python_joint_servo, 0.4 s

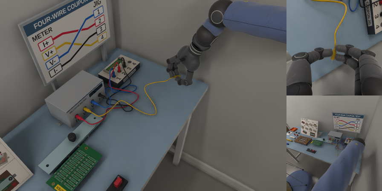R joints 60 79 -70 92 -60 0 107, 732 -679 63, 32 16 -93, 94 -14 30, 5, tips 0 -15 158, 15 12 159, -15 13 160. Torso joints 735. Base. Camera 230 -89 759, 53 -43 -73, -63 -78 0
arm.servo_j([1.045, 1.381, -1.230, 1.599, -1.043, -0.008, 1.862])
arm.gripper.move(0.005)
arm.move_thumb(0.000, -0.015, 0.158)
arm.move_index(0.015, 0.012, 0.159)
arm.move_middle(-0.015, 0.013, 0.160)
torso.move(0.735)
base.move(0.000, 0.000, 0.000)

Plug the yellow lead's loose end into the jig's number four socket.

arm.servo_j([0.878, 1.425, -1.192, 1.610, -0.541, 0.125, 2.130])
arm.gripper.move(0.000)
arm.move_thumb(0.000, -0.011, 0.156)
arm.move_index(0.015, 0.008, 0.157)
arm.move_middle(-0.015, 0.008, 0.158)
